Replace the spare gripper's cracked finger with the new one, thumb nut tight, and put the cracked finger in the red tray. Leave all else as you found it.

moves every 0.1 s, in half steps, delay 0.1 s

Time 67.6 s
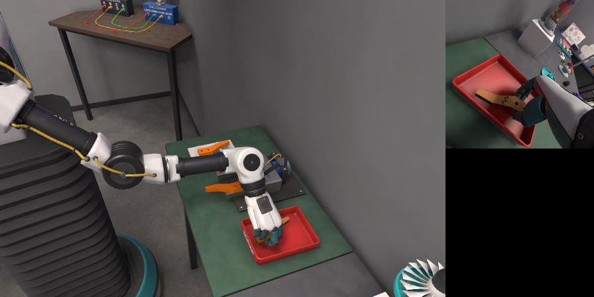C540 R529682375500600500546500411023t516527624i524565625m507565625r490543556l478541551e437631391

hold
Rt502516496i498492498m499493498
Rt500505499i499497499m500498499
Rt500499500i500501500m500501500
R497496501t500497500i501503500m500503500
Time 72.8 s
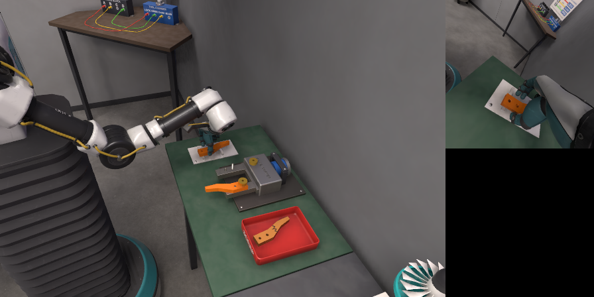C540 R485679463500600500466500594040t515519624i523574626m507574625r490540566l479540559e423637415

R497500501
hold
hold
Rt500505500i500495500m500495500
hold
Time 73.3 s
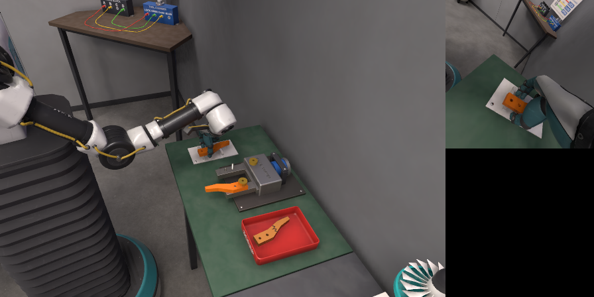C540 R485680463500600500466500594040t515519624i523574626m507574625r490540566l479540559e423637415

Rt499505500i500495500m500495500
Rt499504500i500494500m500495500
Rt500504500i500495500m500495500
Rt500504500i500494500m500495500
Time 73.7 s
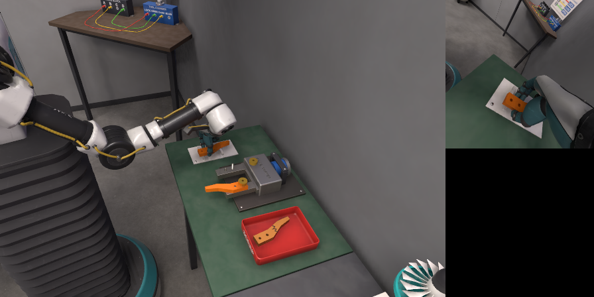C540 R485680463500600500466500594026t515525624i524567626m507567625r490540566l479540559e423637415

R497498501t501505499i500497499m500498499
Rt502516495i499493497m499494497r500500498l500500498
Rt503527491i498488496m499490495r500500497
Rt503528490i498486496m499488495r500500497l501500497
R497488501i498485495m499487495r500500497
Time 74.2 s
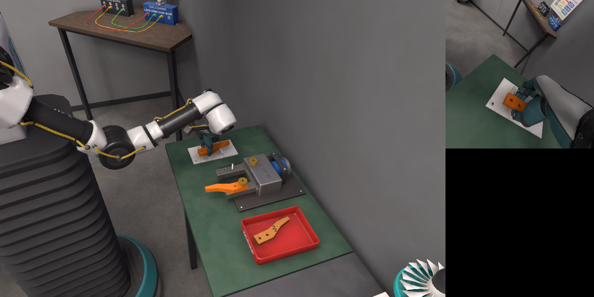C540 R485680463500600500466500594023t515527624i524565625m506565625r490540564l479540558e423637415

R497472501r500500497l501500498
R497452501r500500497l500500498
R497434501r500500497l500500498
R498426499500504500500
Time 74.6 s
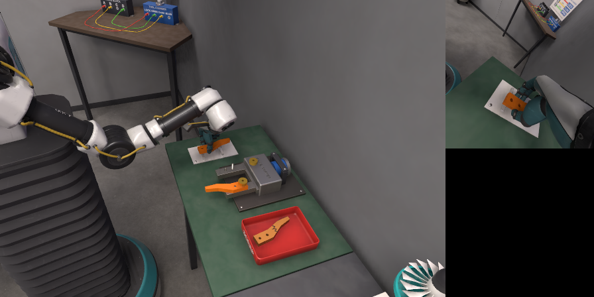C540 R485676463500600500466500594022t515528624i523565625m506565625r490540560l479540555e424637415

R499428497500510500500t502527490r500501498l500501498
R504440491500522500500
R509456480500542500500
R514474469500564500500r500501498l500501498
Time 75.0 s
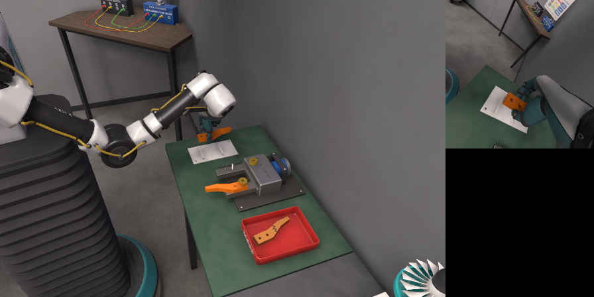C540 R486662462500600500473500596022t515528624i523565625m506565625r490541558l479541552e425636414

R518488460500580500500
R522494457500588500500
R522498457500592500500r499502499
R520498461498594499500
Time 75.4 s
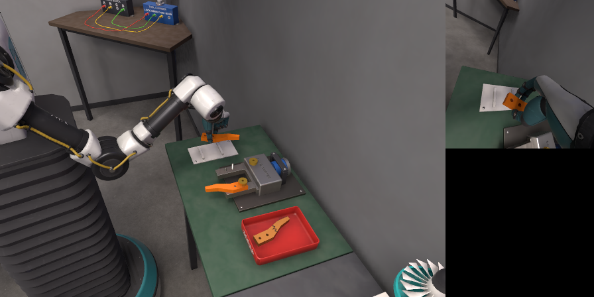C540 R490659455500600500525500597022t515528624i523565625m506565625r490542556l478542551e419643408

R518498464498594499500
R517498468498594499500
R513498473498594499500
R511498476498592499500
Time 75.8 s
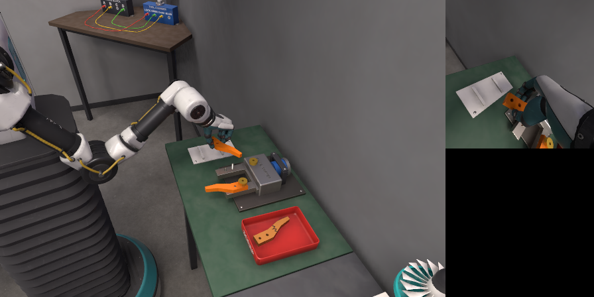C540 R494659448499600501574500568022t515528624i523565625m506565625r490543555l478542551e410647410

R511498476498592499500
R513498477498594499500
R512498479496594498500
R510498478496594500500
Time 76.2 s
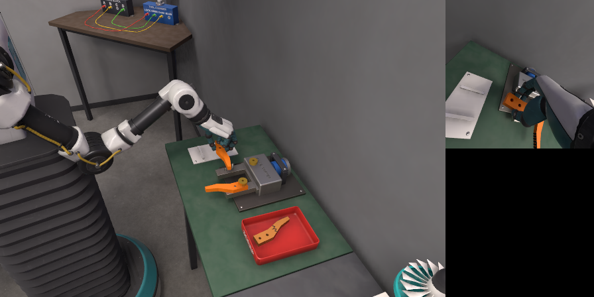C540 R497659441500600501600500500022t514528624i523565625m506565625r490543555l478542551e405646419

R510498478497592501500
R512498479500594500500
R512496479498592499500
R510498478497586501500
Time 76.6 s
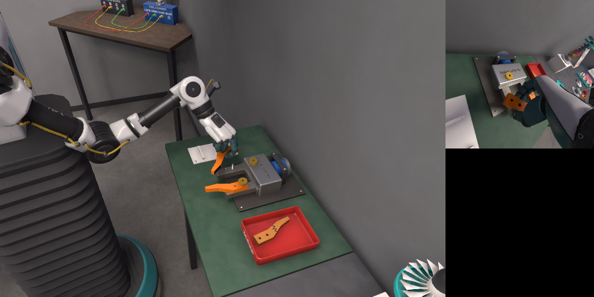C540 R500660437500600501579500439022t514528624i523565625m506565625r490543555l478542551e410640425

R508502482497576501500
R504510486500554500500
R501516494500530500500
R497516497
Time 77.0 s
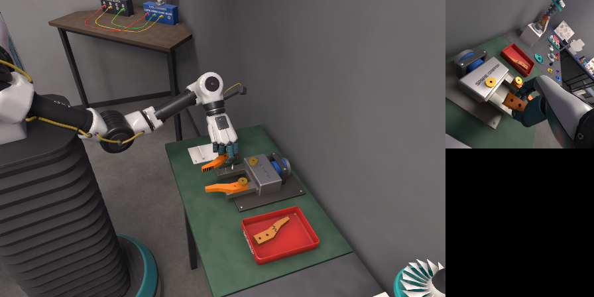C540 R502661433500600500541500409022t514528624i523565625m506565625r490543555l478542551e421633427

R496508500500502500500
hold
R497496501
hold
